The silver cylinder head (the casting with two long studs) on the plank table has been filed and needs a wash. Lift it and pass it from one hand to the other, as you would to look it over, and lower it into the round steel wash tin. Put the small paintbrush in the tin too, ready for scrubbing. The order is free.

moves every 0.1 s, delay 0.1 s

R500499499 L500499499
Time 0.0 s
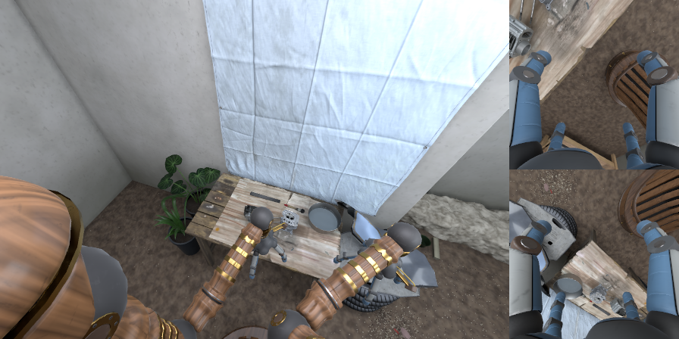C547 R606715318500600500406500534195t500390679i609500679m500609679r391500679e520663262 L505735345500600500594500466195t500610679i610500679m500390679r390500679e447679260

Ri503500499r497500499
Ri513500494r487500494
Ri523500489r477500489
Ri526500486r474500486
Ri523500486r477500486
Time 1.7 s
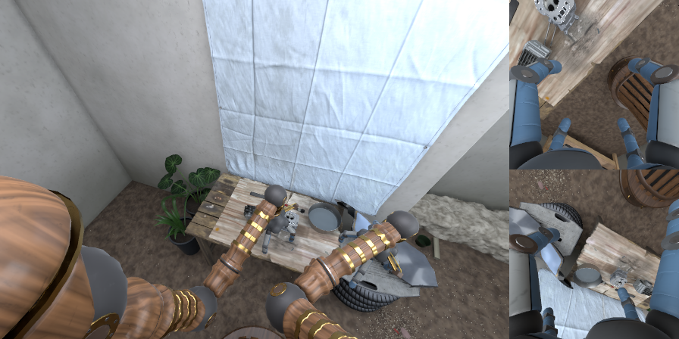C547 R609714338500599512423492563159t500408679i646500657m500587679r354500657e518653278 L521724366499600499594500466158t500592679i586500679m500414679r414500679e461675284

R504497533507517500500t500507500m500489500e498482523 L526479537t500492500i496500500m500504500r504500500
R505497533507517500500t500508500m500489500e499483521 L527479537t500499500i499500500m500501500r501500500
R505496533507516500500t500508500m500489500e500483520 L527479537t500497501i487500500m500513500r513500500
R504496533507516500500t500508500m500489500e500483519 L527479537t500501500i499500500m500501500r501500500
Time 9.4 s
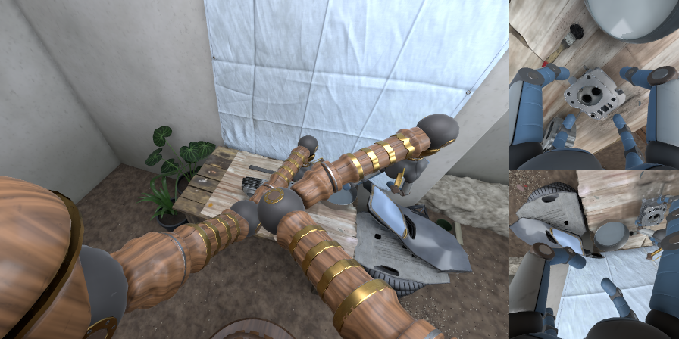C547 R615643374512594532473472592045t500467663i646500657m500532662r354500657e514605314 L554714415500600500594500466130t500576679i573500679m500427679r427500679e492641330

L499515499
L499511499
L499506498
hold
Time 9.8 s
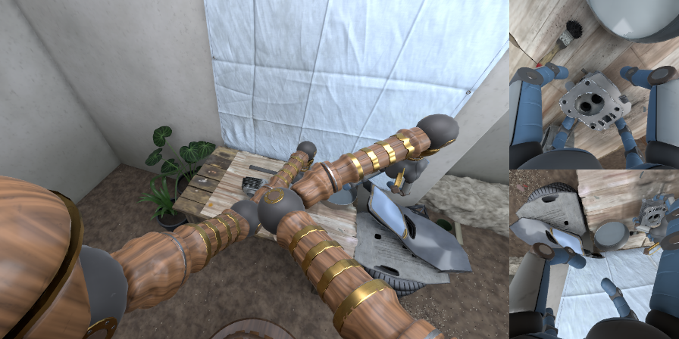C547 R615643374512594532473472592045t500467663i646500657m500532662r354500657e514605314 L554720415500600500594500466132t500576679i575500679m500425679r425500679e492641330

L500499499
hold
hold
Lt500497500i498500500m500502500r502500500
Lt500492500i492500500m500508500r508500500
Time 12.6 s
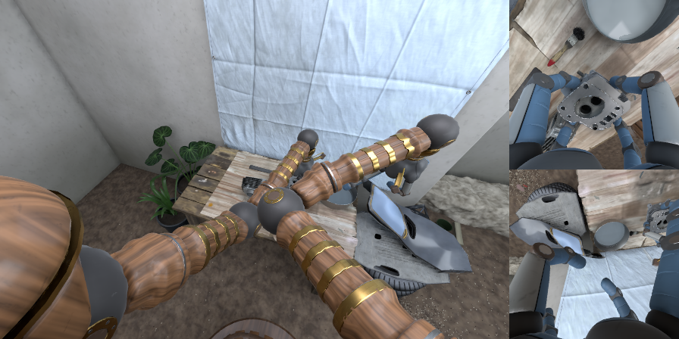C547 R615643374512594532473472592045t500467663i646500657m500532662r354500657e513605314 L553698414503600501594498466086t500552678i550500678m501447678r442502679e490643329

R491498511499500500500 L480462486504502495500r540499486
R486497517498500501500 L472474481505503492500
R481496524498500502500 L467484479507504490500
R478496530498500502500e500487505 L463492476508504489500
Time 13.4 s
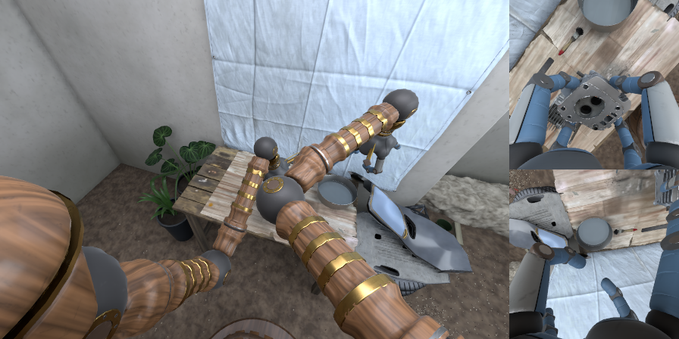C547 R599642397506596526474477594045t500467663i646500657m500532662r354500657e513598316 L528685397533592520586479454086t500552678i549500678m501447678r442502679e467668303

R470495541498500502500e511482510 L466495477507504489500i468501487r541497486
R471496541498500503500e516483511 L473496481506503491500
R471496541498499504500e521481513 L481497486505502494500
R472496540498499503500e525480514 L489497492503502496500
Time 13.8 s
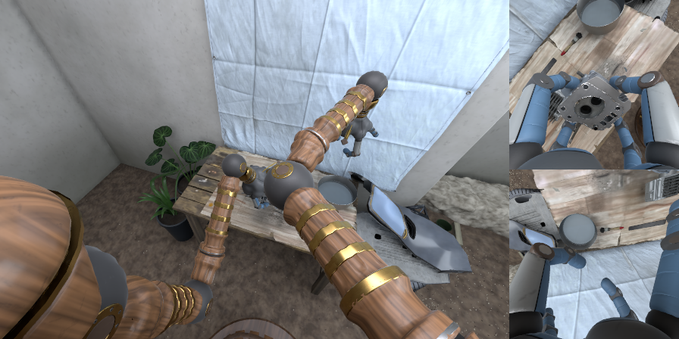C547 R584640418502598519474482595045t500467663i646500657m500532662r354500657e520588322 L515684388549582528579471447086t500552678i549500678m501447678r441502679e454677281

R473495539498499503500e530480514 L496497496
R474495537499499503500e533478514 L499497498500500500500i468502487m495537486r541496485
R477497532499499503500e538482513
R480496527500500503500e540483512
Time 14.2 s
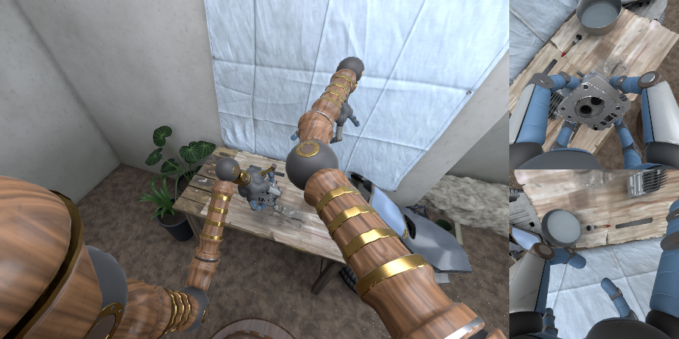C547 R573639433499599515474485595046t500467663i646500657m500532662r354500657e529581326 L513684388551581528578470446086t500552678i549500678m501447678r441502679e452677279

R485497519500500502500
R490497512
R495498505501499502500
R499498500
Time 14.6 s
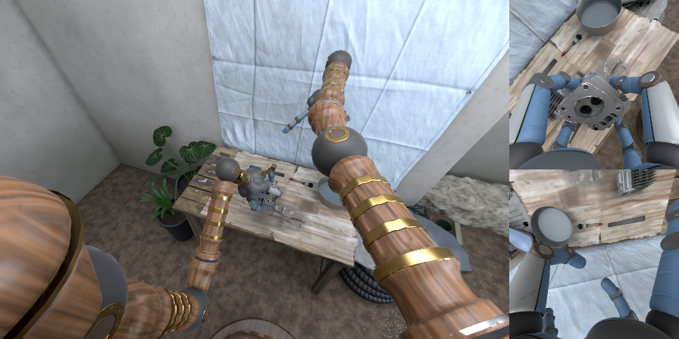C547 R567638441497599513474486595046t500467663i646500657m500532662r354500657e544574329 L513684387551581528578470446086t500552678i549500678m501447678r441502679e452677279

hold
Li469503488r541495485
hold
hold
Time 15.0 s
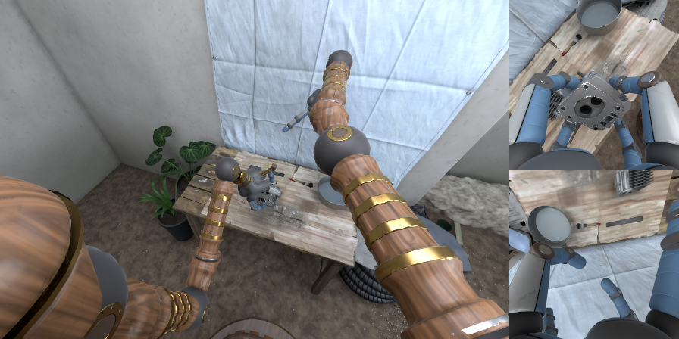C547 R567638441496599514473486595046t500467663i646500657m500532662r354500657e544574329 L513684387551581528578470446086t500552678i549500678m501447678r441501679e452677279

hold
R502499496
hold
hold
L501497499
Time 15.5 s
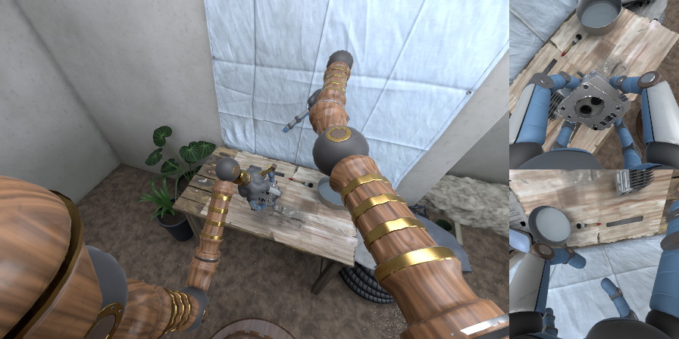C547 R567638441496599514473485595046t500467663i646500657m500532662r354500657e543574329 L513684388551581528578470446086t500552678i549500678m501447678r441501679e452677279

hold
R501498497 Li470503488m494537485r541494485
Re511504501
Re512509500
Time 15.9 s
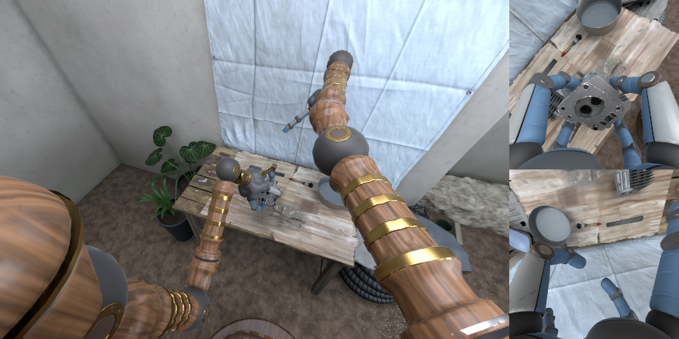C547 R567638441496599514473485595046t500467663i646500657m500532662r354500657e543574329 L514684388551581528578470446086t500552678i549500678m501447678r441501679e452677279

Re515510501
hold
Re514506501
Re516508501
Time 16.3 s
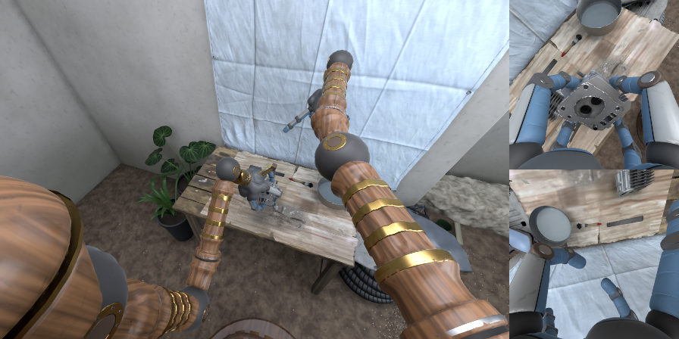C547 R567638441496599514473486595046t500467663i646500657m500532662r354500657e545578329 L514684388551581528578470446086t500552678i549500678m501447678r441501679e452677279

hold
Re514504500 Li471503489m493537485r541494485
Re517505501
Re516504500
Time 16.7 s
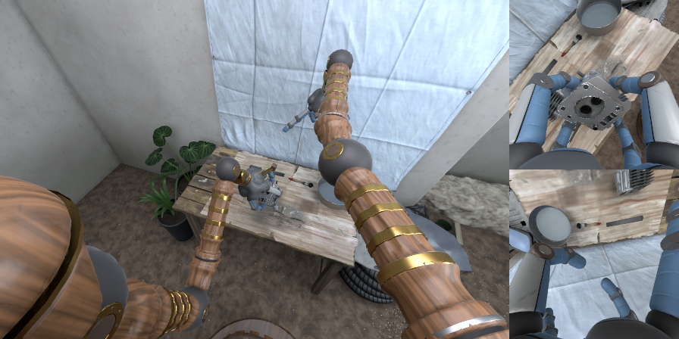C547 R567638441497599514473486595046t500467663i646500657m500532662r354500657e549584329 L514684388551581528578470446086t500552678i549500678m501447678r441501679e453677279

Re515501501
Re514501500
Re515500501
R501499497e514500500 L500496498
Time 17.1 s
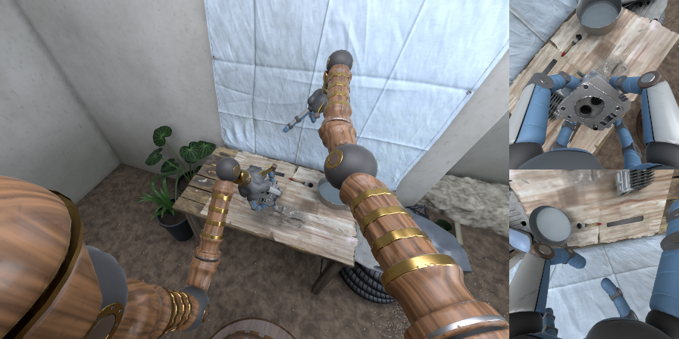C547 R567638441497599514473486595046t500467663i646500657m500532662r354500657e552586329 L514684388551581528578470446086t500552678i549500678m501447678r441501679e452677279

Re514498501
Re515497501
Re515497501 Lt499475491i472503490r541493485
Re515497501
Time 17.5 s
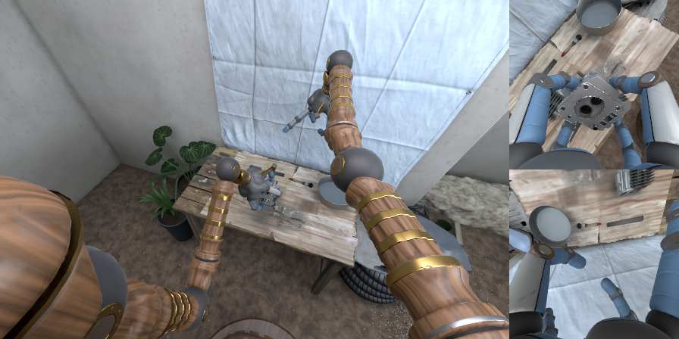C547 R567638441497599514473486595046t500467663i646500657m500532662r354500657e556588329 L514684388551581528578470446086t500552678i549500678m501447678r441501679e452677279

Re514496501
hold
R501499497
hold
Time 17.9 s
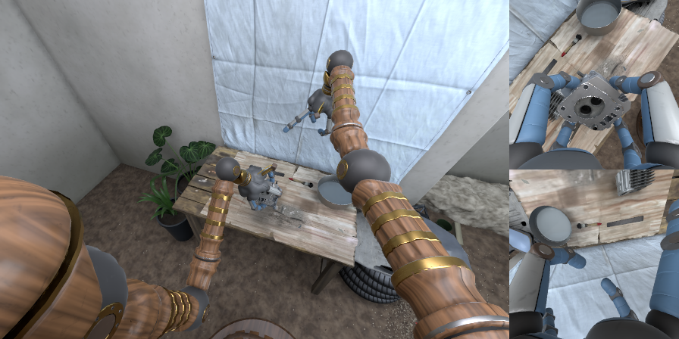C547 R567638441496599514473486595046t500467663i646500657m500532662r354500657e560589328 L513684388551581528578470446086t500552678i549500678m501446678r441501679e452677279

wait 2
R501500497
R501502497e505497501 Le501503505
R500506497e505500501 L500496498t499475491i473503490m492537485r541492484e502506507
R500509498e503503502 Le503509509
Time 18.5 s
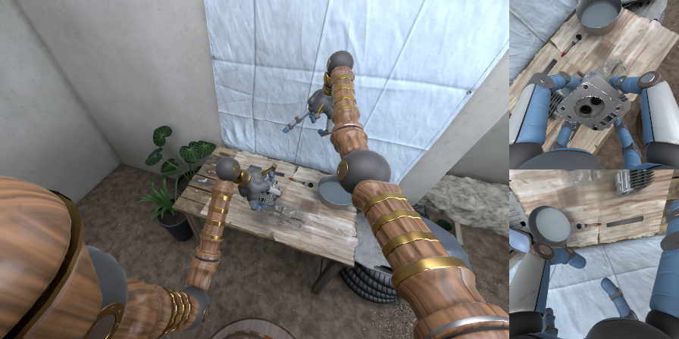C547 R567638441496599514473486595046t500467663i646500657m500532662r354500657e561590328 L514683388551581528578470446086t500552678i549500678m501446678r441501679e453677280

R500511498e502505502 L500496499e503511511
R500513497e502508501 Le504513512
R501515497e502511501 L500495499e505514513
R501517497e502512501 Le505515514
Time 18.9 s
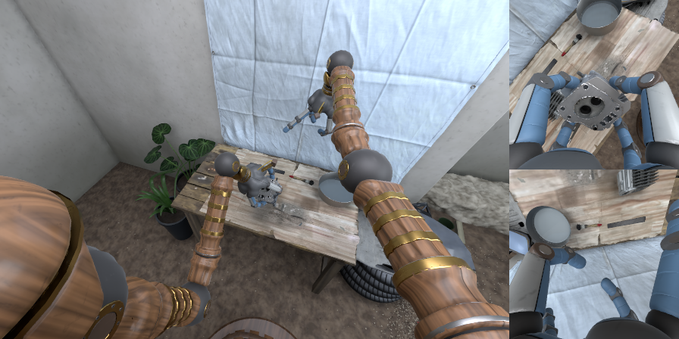C547 R567638441496599514473486595046t500467663i646500657m500532662r354500657e561589328 L513678388551581529579470446086t500551678i549500678m501446678r441500679e453676283

R500518497e502513501 Le505516515
R500519497e502513501 Lt499476491i474504491m491538485e505516516
R501519497e502513501 Le505516516
R501519498e502513501 Le505515516
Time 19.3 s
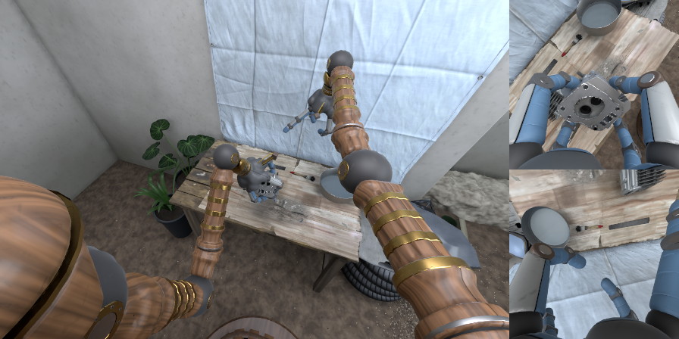C547 R567639441496599514473486595046t500467663i646500657m500532662r354500657e561591328 L513668388551581528578470446086t500551678i549500678m501446678r441500679e456676289

R500518498e502513501 Le506515516
R500517497e502512501 Le506514516
R500515497e502510501 L501497498e505512515
R500513497e502508501 Le504510512
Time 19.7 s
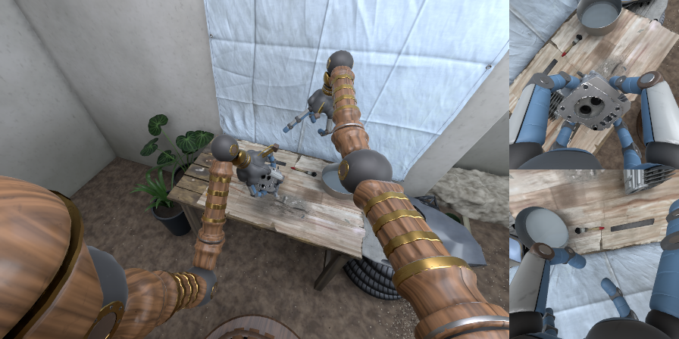C547 R567638441496599514473486595046t500467663i646500657m500532662r354500657e561590328 L513659388551581528578470446086t500551678i549500678m501446678r441500679e458673295

R501510497e502505501 L500497499e504508511
R501508497e502502501 Le503506509
R500505497e501499502 L500498498t499476491i475503491
R500502497e501496502
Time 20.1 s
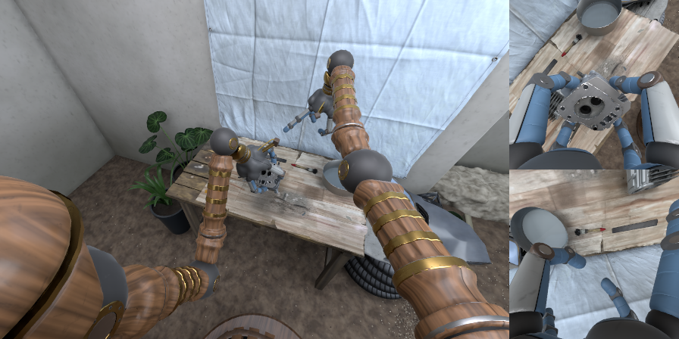C547 R567638441496599514473485595046t500467663i646500657m500532662r354500657e561589328 L513654388551581528578470446086t500551678i549500678m501446678r441500679e459672297

Re502494502
hold
hold
hold
Le495500503
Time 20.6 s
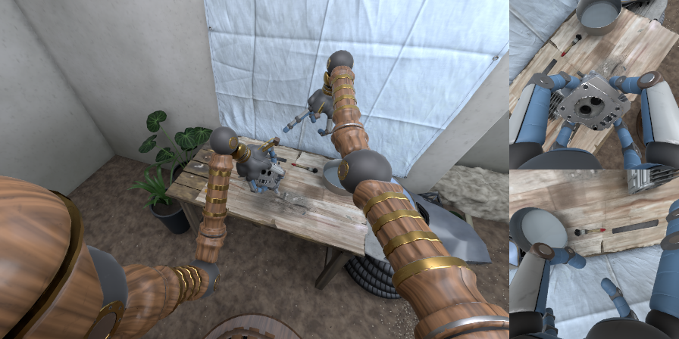C547 R567638441496599514473486595046t500467663i646500657m500532662r354500657e561589328 L513654388551581528578470446086t500551678i549500678m501446678r441500679e459672298

Lt499476491i476503492m490538485e491500505
Le489500505
L500496499e489500505
Le489499505
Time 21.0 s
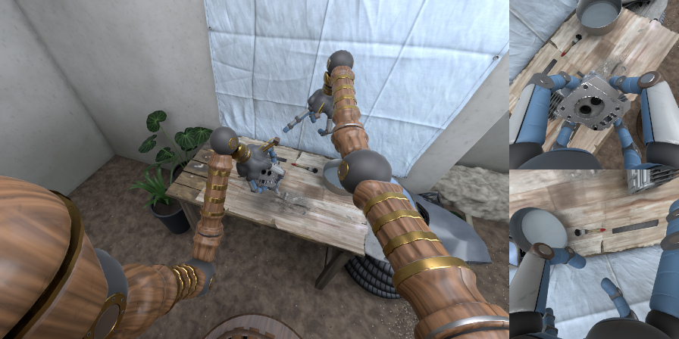C547 R567638441496599514473485595046t500467663i646500657m500532662r354500657e561589328 L513654388551581529579470446086t500551678i549500678m501446678r441500679e454671299

R501499498 Le489499505
Le489499505
Le488499505
Le488499506
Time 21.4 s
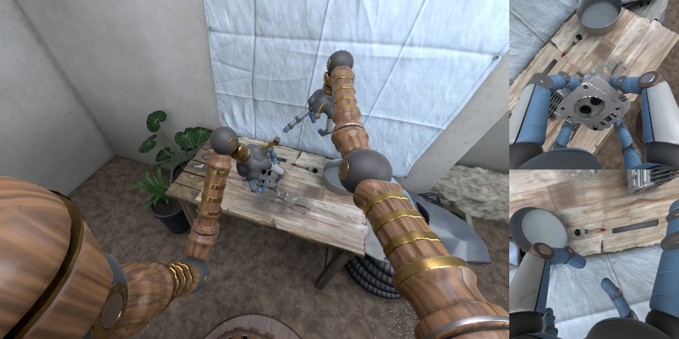C547 R567638441496599514473485595046t500467663i646500657m500532662r354500657e561589329 L514654388551581529579470446086t500551678i549500678m501446678r441500679e450671300

Le486498506
Le486498506
Lt499476491i477504493m489538485r541492484e486498506
Le486497507
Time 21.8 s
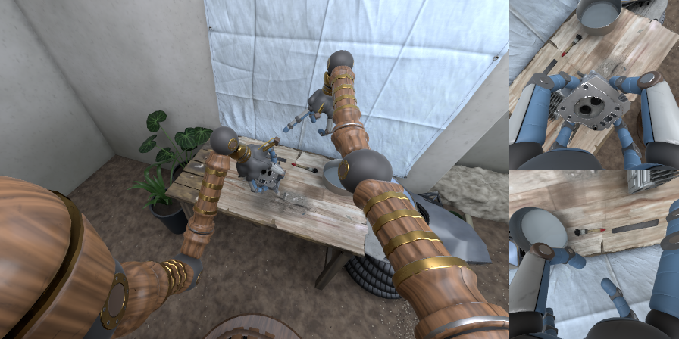C547 R567638441496599514473485595046t500467663i646500657m500532662r354500657e561589329 L514654388551581529579470446086t500551678i549500678m501446678r441500679e445671302

Le483497508
Le484496508
Le484496507
Le483495508
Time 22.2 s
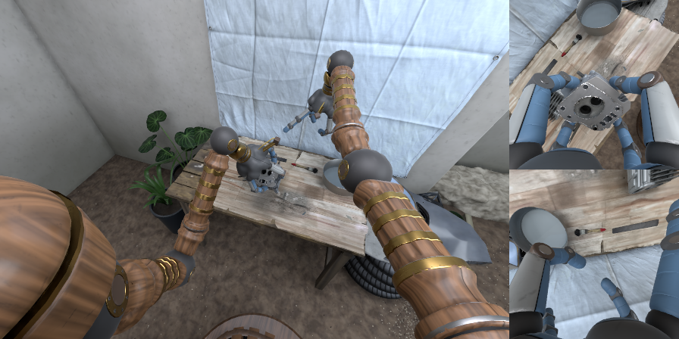C547 R567638441496599514473485595046t500467663i646500657m500532662r354500657e561589328 L514654388551581529579470446086t500551678i549500678m501446678r442500679e437669305

Le482495508
L500496498e481494509
Le480493510
Le479492510
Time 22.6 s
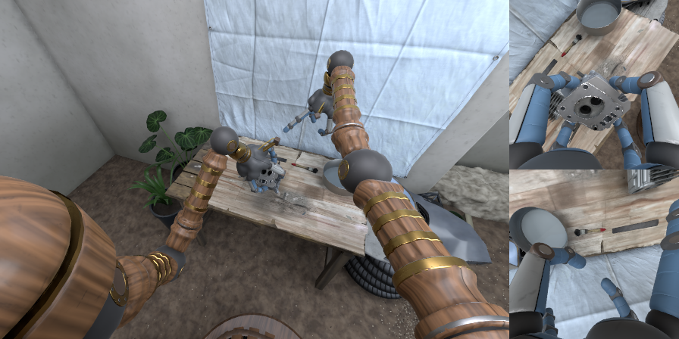C547 R567638441496599514473485595046t500467663i646500657m500532662r354500657e561589328 L514654388551581529579470446086t500551678i549500678m501446678r442500679e430667308

Le478491511
Le477490511
Lt499477491i478503493r541491484e477488512
L500496499e476486513
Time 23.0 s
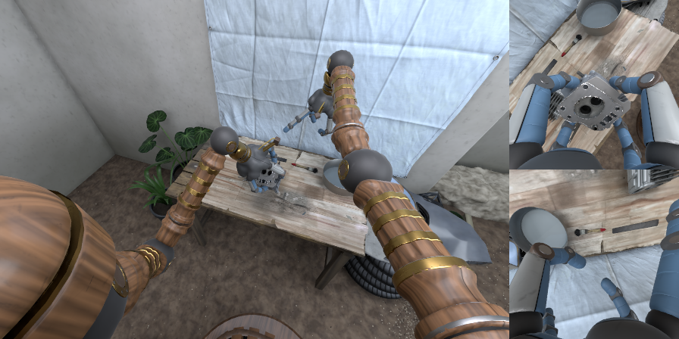C547 R567638441496599514473485595046t500467663i646500657m500532662r354500657e561589328 L514654388550581529579470446086t500551678i549500678m501446678r442500679e420663312

Le475485513
Le474484513
Le478485512
hold
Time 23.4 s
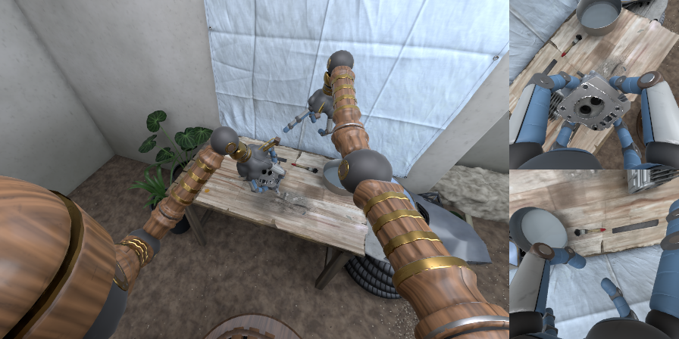C547 R567638441496599514473485595046t500467663i646500657m500532662r354500657e561589328 L514654388550581529579470446086t500551678i549500678m501446678r442500679e412658316

hold
hold
hold
R500500497
R500502497e502497501 Le498499506
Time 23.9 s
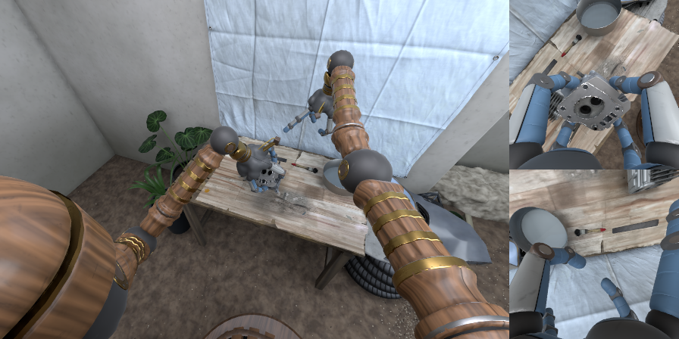C547 R567638441496599514473485595046t500467663i646500657m500532662r354500657e561589328 L514654388551581528579470446086t500551678i549500678m501446678r442500679e410656317

R500505497e502499501 Lt499477492m488538485e497500508
R501507498e502501502 L500496498e498502509
R501508498e501503501 Le499503510
R500510497e501506501 Le499504511
